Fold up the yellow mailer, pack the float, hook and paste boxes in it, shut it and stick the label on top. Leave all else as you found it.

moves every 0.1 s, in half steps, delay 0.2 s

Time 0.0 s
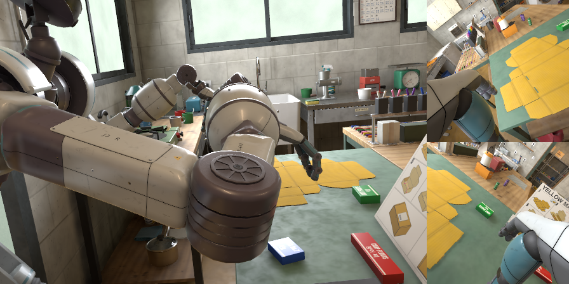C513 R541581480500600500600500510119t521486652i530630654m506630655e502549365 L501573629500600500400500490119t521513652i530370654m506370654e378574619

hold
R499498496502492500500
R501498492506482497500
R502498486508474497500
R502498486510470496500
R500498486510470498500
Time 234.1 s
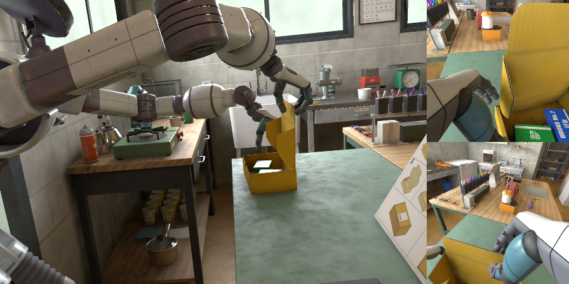C513 R561549557496590542600504502021t522538653i530578654m506579654e492486427 L549594597486585449401483499090t521497654i530387655m505387655e420550655

hold
hold
hold
L500508500
L500516500
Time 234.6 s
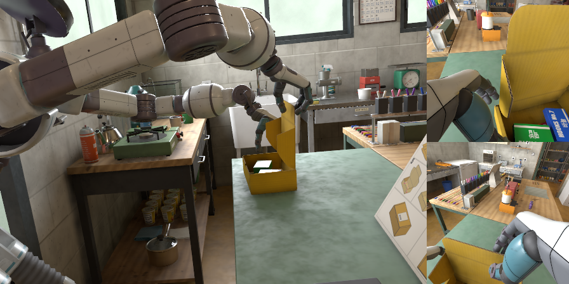C513 R561549557496590542600504502024t521536653i530580654m506580654e492486427 L549594597486585449401483499090t521497654i530387655m505387655e420550655

L500522500
L500522500
L500526498
L499526496t497499500
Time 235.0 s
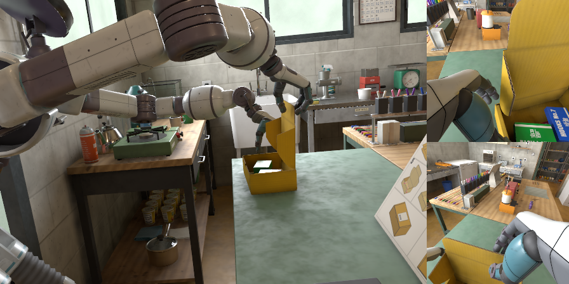C513 R561549557496590542600504502024t521536653i530580654m506580654e492486427 L549596598486585449402483499091t524498653i530387655m505387655e420551655

L497526494t495498500
L497528494
L497528494t493497500
L497530494
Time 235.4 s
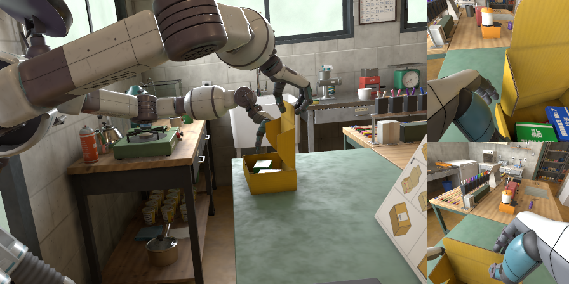C513 R561549557496590542600504502024t521536653i530580654m506580654e492486427 L549597598484584449402481499092t525499653i530387655m505387655e421552654

Lt492496500
L495530495503498493500t491496500
Lt490495500
hold
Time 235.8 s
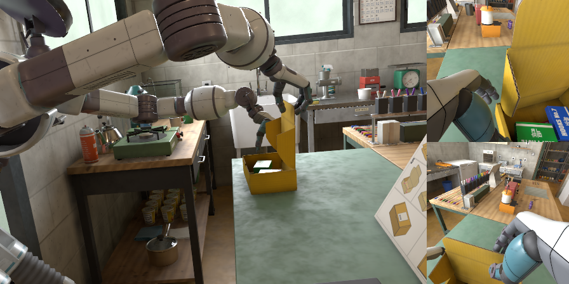C513 R560549556496590542600504502024t521536653i530580654m506580654e492486427 L549597598483584449402480500093t525499653i530387655m505387655e422552653

Lt489494500
hold
Rm500499500 L497530494t488493499
Rt500504500i500496500m500496500 L497532494
Rm500495500 Lt488493499
Rt500504500i500496500m500495500 Lt488492500
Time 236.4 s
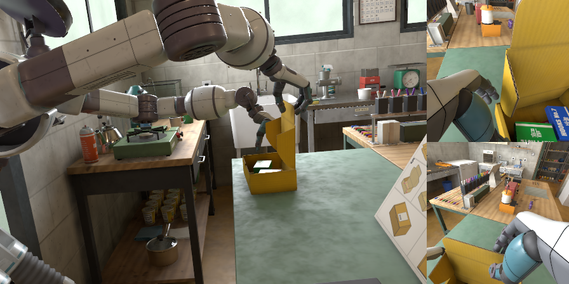C513 R560549556496590542600504502022t522537653i530579654m506579654e492486427 L549597598482584449402479499093t523500653i530387655m505387655e422551653

Rt500504500i500496500m500495500 Lt488492500
Ri500496500m500495500 Lt488491500
Rt500504500i500496500m500495500
Rt500504500i500495500m500495500 Lt488490500
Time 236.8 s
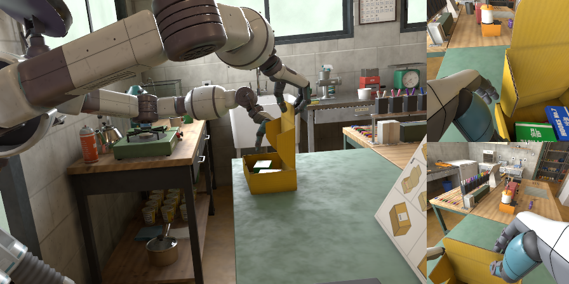C513 R560549556496590542600504502011t522542653i529573654m506572655e492486427 L549597598482584449402479499093t522500653i530387655m505386655e422551653

Rt500504500i500495500m500495500 Lt489489500
Rt499504500i500495500m500495500 L497532494t491489500
Rt499502500i500495500m500499500
Rt500506498i500497498m500498498 Lt492488501
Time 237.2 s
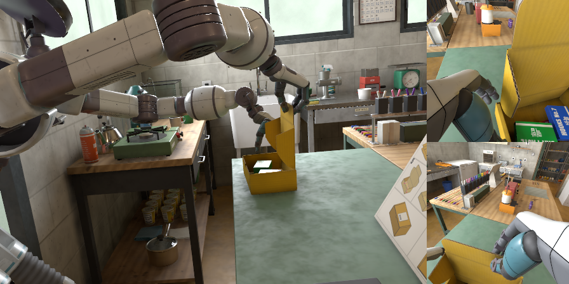C513 R560549556496590542600504502002t522545653i529568655m506567655e492486427 L549597598482584449402479499093t519500653i530387655m505386655e422552653

Rt502515495i500492496m500495497
Rt503523491i500488494m501492496 Lt493488501
Rt502521492 Lt493487500
Rt502521492i499487495m501491496
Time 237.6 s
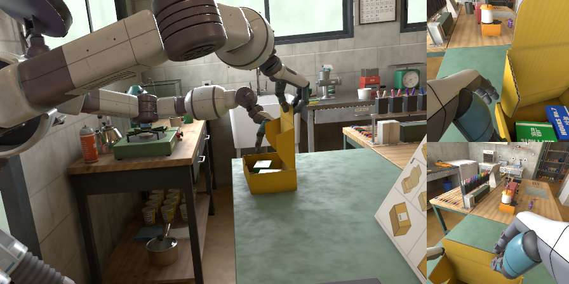C513 R560549556496590542600504502000t522548653i530566654m506566654e492486427 L549597598482584449402479500092t519499653i530387655m505386655e422551653

Lt494487500
R506502501
R507504503
Lt495487500
R504504501
Lt495486500
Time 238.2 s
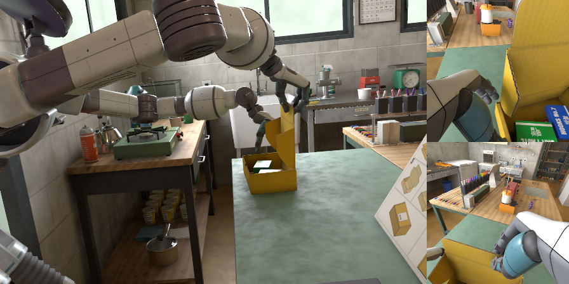C513 R561549557496590542600503502000t522548653i529565654m507566654e492486427 L548597598482584449402479500092t520499653i530387655m505386655e422551653

Lt496486500
R502504502499502496500
R498506500499502482500e495488493 Lt496486500
R494508501501500469500 L499532494t496485500
R490510502500500465500
R490512500500500465500
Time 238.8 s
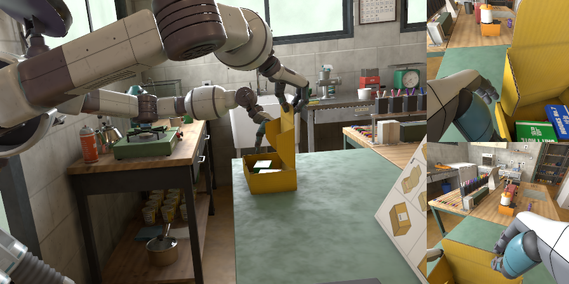C513 R560549557502591542600498501000t522548653i529566654m507566654e492485427 L548597598482584449402479500092t520499653i530387655m505386655e422552653

R492514501500500464500e503518491
R494516501500500464500 L501534494
R494520501500500464500 Lt496485501
R496524501500500464500
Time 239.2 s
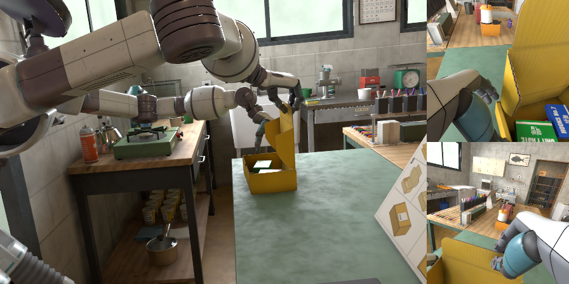C513 R558549556525587543596472501000t522549652i529567654m507565654e491487424 L548597598482584449402479500091t521498653i530387655m505386655e422552653

R496526503500500464500i500484493m500493496e510542500 L503534491
R498530502500500465500e511540506
R498532502500500465500e510544509 Le483518507
R500536502500500464500t500517493i498481492m500492496e510548513 L501536494
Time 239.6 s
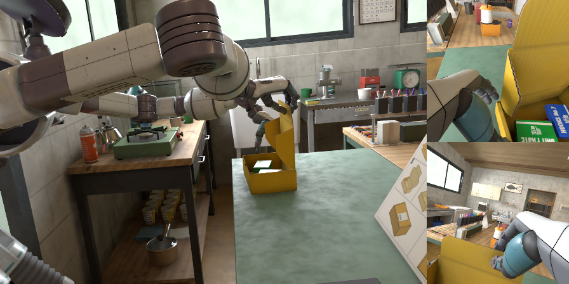C513 R557550556550575543583444501000t523550652i530569655m506566654e493496423 L548597598482584449402479500091t521497653i530387655m505386655e422551653

R503536504500500464500t500517493i498482493
R503540504500500464500
R502544502500500464500e511554518
R505544503500500464500e510548523 L503538491
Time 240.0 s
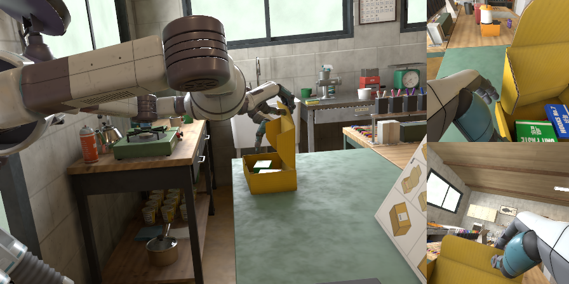C513 R556551556566561544568426501000t524552651i530571655m506567655e494502424 L548597598482584449402479500090t521497653i530387655m505386655e422551653

R505544503498500466500e508548525
R505536503500500465500e507546529
R504540501500500465500e507546529 L501536492
R507538503500500464500e507542529
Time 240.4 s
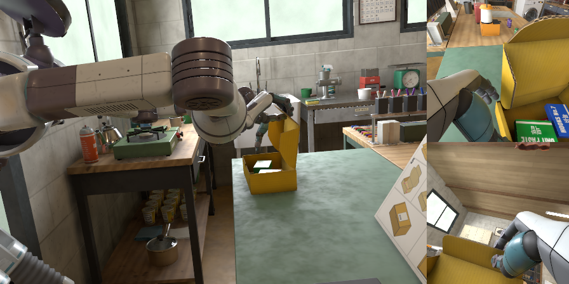C513 R555554556580541544545411501000t524553651i530571655m505568655e496511428 L548597598482584449402479500091t521498653i530387655m505386655e422551653

R507538503500500465500e506542534
R505538503500500465500e503552530
R507534503500500465500e500562522 Lt496486500
R505530503500500476500e497558509
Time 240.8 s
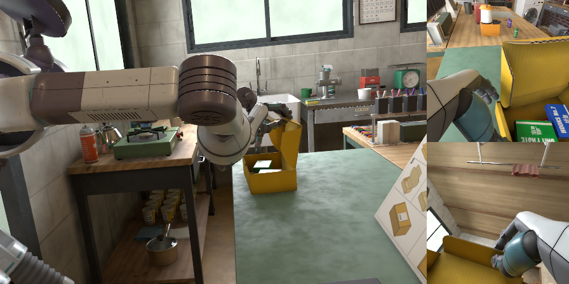C513 R554559556588515544517401500000t523552651i530570655m505569655e497521435 L548597598482584449402479500090t521497653i530387655m505386655e422551653

R502510502499500504500e496522488
R498494502498500527500t501511496i499490496m501493497e498484474
R496484503500500536500t500502499i500499499m500499499 L501534492
R494486501498500539500t500500499i500501500m500501500
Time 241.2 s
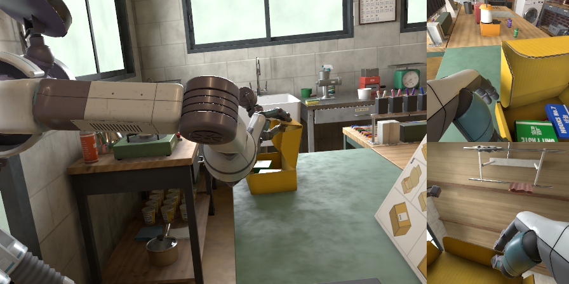C513 R554561556590505544506400500000t523552651i530569655m505569655e497528435 L548597598481584449402479500091t521498653i530387655m505386655e422552653

R496482499498500537500t500500499i500501500e495464470
R496484499498500537500t500499500m500500499e495460472 Lt496485501
R493482495500500535500i500501500m500501500e494464475
R484480490499500531500t500497501i500503500m500503500e493464469
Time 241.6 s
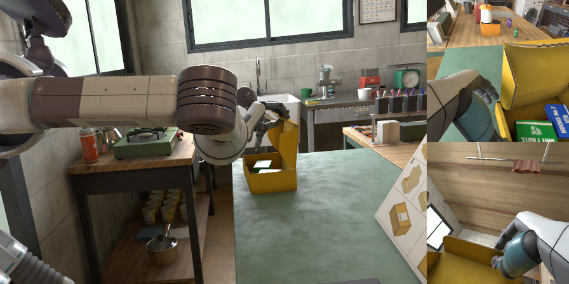C513 R552557556585528544531405500000t523551651i530572655m505571656e496521428 L548597598482584449402479500091t521498653i530387655m505386655e422552653

R473472484500500522500t500490501i500507499m500508499e491468471 Lt496484500
R464470480499500516500t499486501i500508499m500510499e490468465 Lt496483500
R466466481498500514500t499485501i500509499m500510499e490470473
R478474489497502517500t499486501i500509500m500510500e493468483
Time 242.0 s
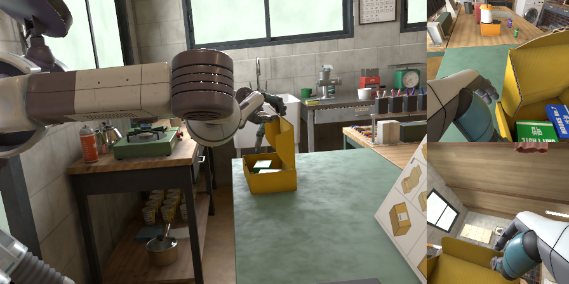C513 R546552554577547544552414501012t523544652i530577655m505576655e494512421 L548597598481584449402479500091t522498653i530387655m505386655e422552653

R501478506492502524500t499487500i500510500m500510500e496458503
R520488521489504530500t500488500i500510500m501510500e502454512
R529486528487504533500t500488500i500510500m501510500e502450526 Le481516507
R529492530485504535500t500490500i500509500m500509500e503454528 Lt496482501
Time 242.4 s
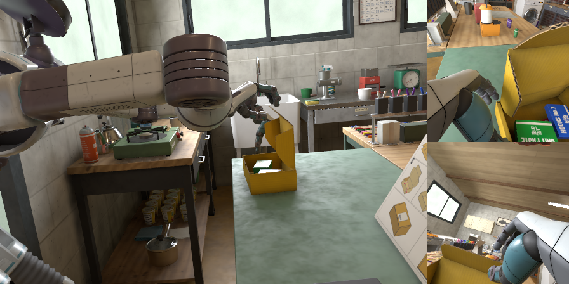C513 R541547552571557541561421503039t521528653i530588654m505588654e493507419 L548597598482584449402479500091t521498653i530387655m505386655e422551653

R533480529487504535500t500495500e502448534
R531496527488504536500e502456538 Le481514507
R531492529487504535500e501456544 L501536492
R532496531487504535500e502462546 Lt496482500
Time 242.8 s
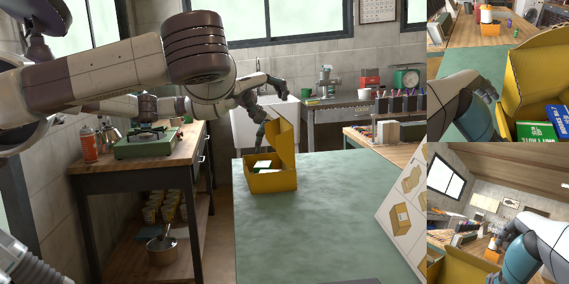C513 R546544558556576533579439507063t521516653i530599654m506599654e494497425 L548597598482584449402479500091t521498653i530387655m505386655e422551653

R533496531487504535500
R533498529487504533500
R533502529487504533500 L501534492
R533506529487504535500e504484562
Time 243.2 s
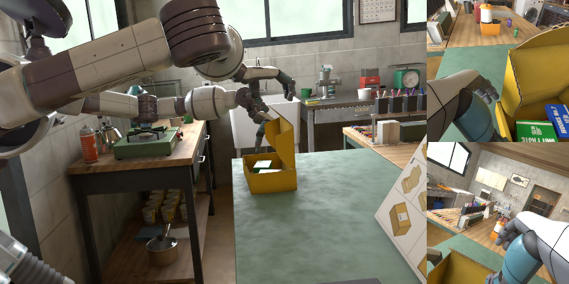C513 R552543564533592523593464509064t521516653i530600654m506600654e494487437 L548597598481584449402478500091t522498653i530387655m505386655e422552653

R535508529487504535500
R535508529489504532500
R533516529487504533500 Lt496482500
R535512531487504533500
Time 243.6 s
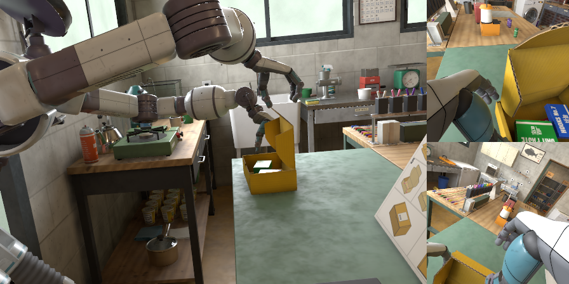C513 R557544570509599514599489508064t521516653i530600654m506600654e495486451 L548597598482584449402479500091t521498653i530387655m505386655e422551653

R535514531487506535500
R535518529487506533500
R535516529489504532500e489516605 Lt496482500
R531516525490502526500e486518598
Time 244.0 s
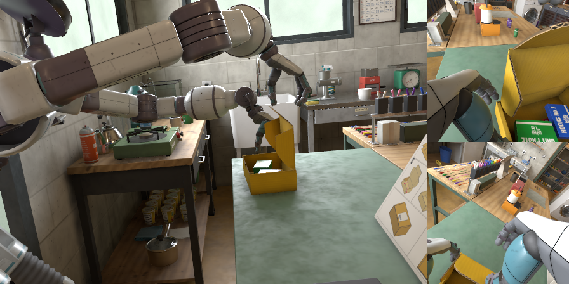C513 R562546576484599505599516504064t521516653i530600654m506600654e495490470 L548597598482584449402479500091t522498653i530387655m505386655e422551653

R518510513494502513500e491512556
R509506503 Lt496482500
hold
hold
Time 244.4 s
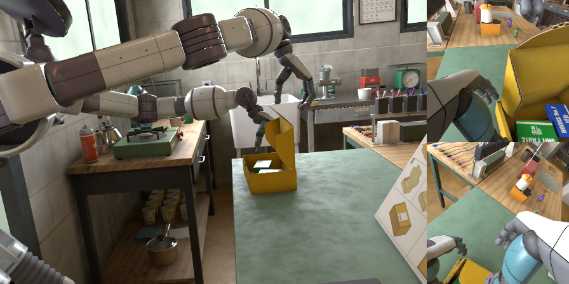C513 R565548580469595499595531502064t521516653i530600654m506600654e493493483 L548597599481584449402479500091t523498653i530387655m505386655e422551653

hold
hold
R507508503
hold
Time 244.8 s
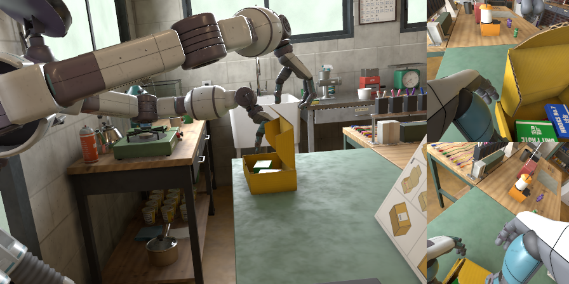C513 R565547579470595500595530502064t521516653i530600654m506600654e493493483 L548597598482584449402479500091t522498653i530387655m505386655e422551653

R506508501 Lt496482501
hold
hold
R502506500
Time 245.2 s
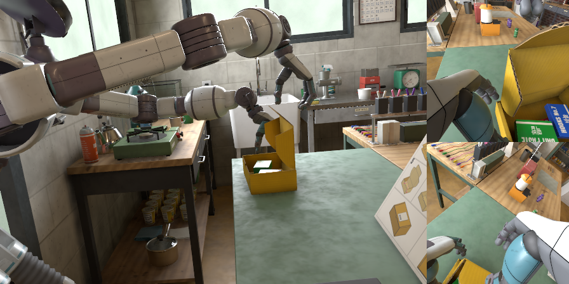C513 R566548579470595500595530501064t521516653i530600654m506600654e493493483 L548597598482584449402479500091t522498653i530387655m505386655e422551653

R486520500
R469534499
R459542499
R459542499500500502500
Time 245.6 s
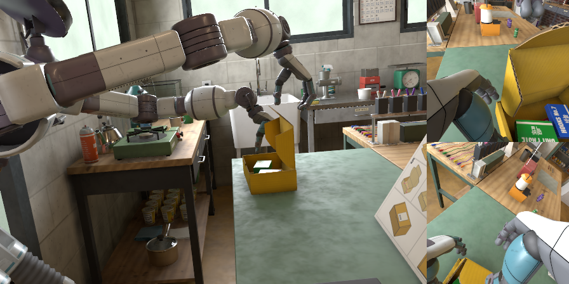C513 R563550580470595499595530501064t521516653i530600654m506600654e494494480 L548597598482584449402479500091t522498654i530387655m505386655e422551653

R455546499e507504470
R453550500
R456554501t500500501
R462558500
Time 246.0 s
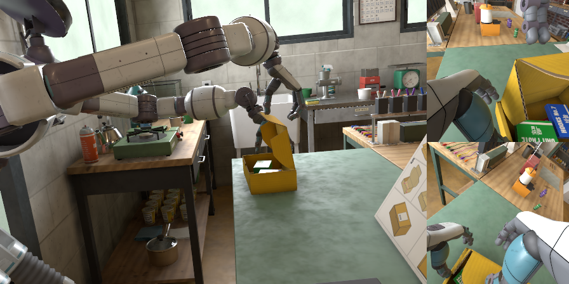C513 R554557579470595500595530501064t522516653i530600654m506600654e495495475 L548597598481584449402479500091t522498654i530387655m505386655e422552653

R465560500499500496500 Lt497483500
R469556499500500490500
R471552499499500484500t501505500e502498486
R478544500501500480500 Lt496484500
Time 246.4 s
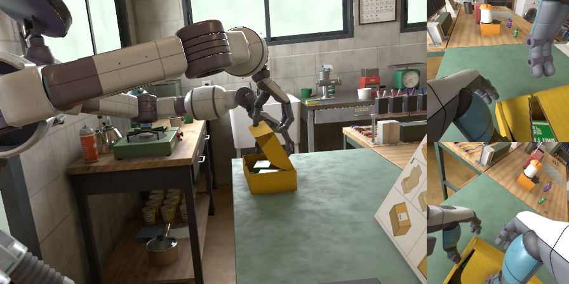C513 R543569579472596500596528502068t521512654i530600654m506600654e497499469 L548597598482584449402479500090t522497654i530387655m505386655e422552653

R488530500499500484500t500507500
R502518500t501508500
Rt500509499 L503536491
Rt501510499
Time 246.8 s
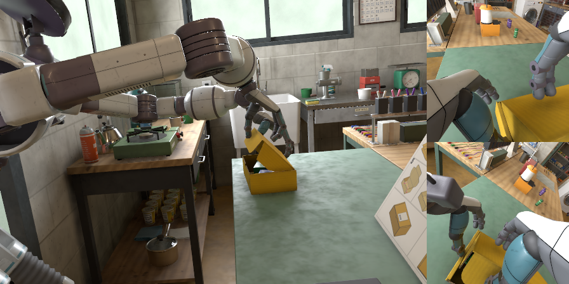C513 R538575579483598500598517502069t521511654i530600654m506600654e497498467 L548597598482584449402479500090t522497653i530387655m505386655e422551653

Rt501510499
Rt501510500
Lt497485501
R508508501500500498500
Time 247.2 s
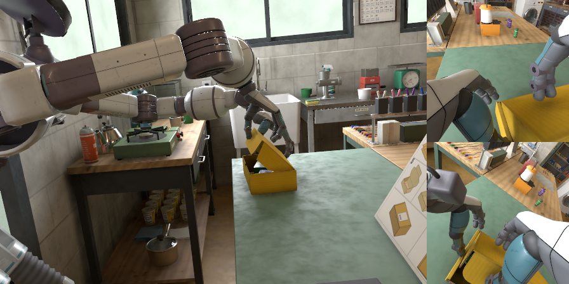C513 R538575579482598500598518502066t521514653i530600654m506600654e497498467 L548597598482584449402479500090t522497653i530387655m505386655e422551653

R502518500500500486500
R494528499502500473500
R490532500501500467500
R490532500500500465500
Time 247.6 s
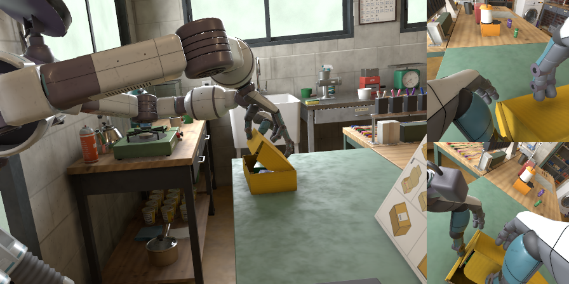C513 R538576579486599500599514502064t521516653i530600654m506600654e497497467 L548597598482584449402479500091t522498654i530387655m505386655e422551653

R492536499500500465500t500507500e497492519 Lt497485500
R494538501501500469500e497498519
R494538501500500476500t500506500 Lt497486500
R494536501499500484500 Lt496486500
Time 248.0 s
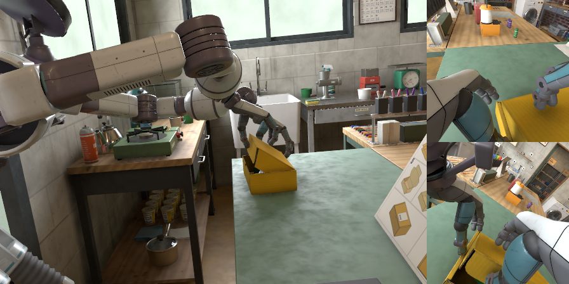C513 R534583579513599501599487502062t522517653i530600654m506600654e497496469 L548597598482584449402479500090t522497653i530387655m505386655e422552653

R494536501t501503500
R496532501
R502524500t501503500i499500501
R506516499m501497501
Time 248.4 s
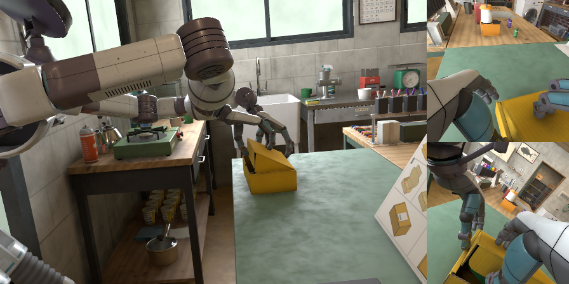C513 R532588579523597501597477502064t521518654i530600654m505602654e497499471 L548597598482584449402479501091t522498653i530387655m505386655e422552653

Rm501496501
Rt500504499
hold
Rt499505499m500495500
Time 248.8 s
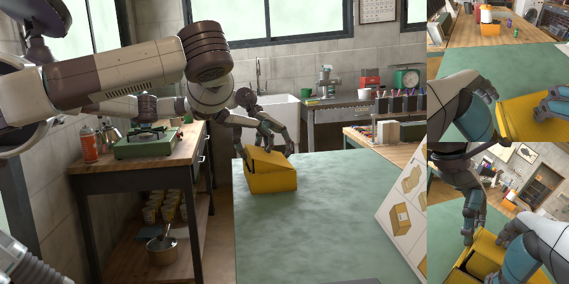C513 R531589579523597501597477502066t522516654i529601655m506602654e497499471 L548597598482584449402479500091t522498653i530387655m505386655e422552653

Ri500498499m500498500
Rt500508500i500496499
R505510503501502508500
R503510504500502510500t500507500
